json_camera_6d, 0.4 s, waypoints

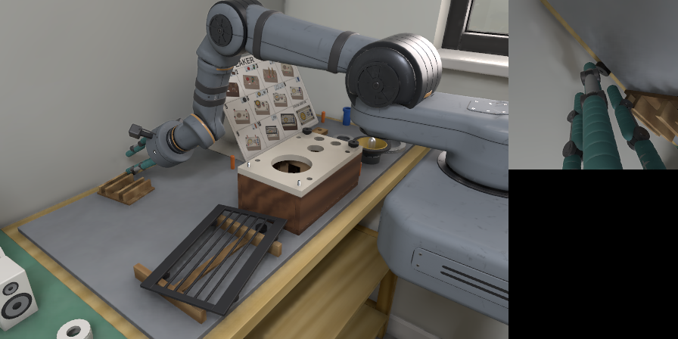R -312 -19 1069, -70 24 68, 43 89 13, 38. Base. Camera 524, 0 -89 -47
{"arm": {"position": [-0.312, -0.019, 1.069], "rotation": [0.577, -0.379, 0.724, 0.429, 0.894, 0.126], "gripper": 0.038}, "base": [0.000, 0.000, 0.000]}

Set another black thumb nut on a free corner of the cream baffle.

{"arm": {"position": [-0.326, -0.008, 1.087], "rotation": [0.577, -0.374, 0.726, 0.422, 0.898, 0.128], "gripper": 0.038}, "base": [0.000, 0.000, 0.000]}
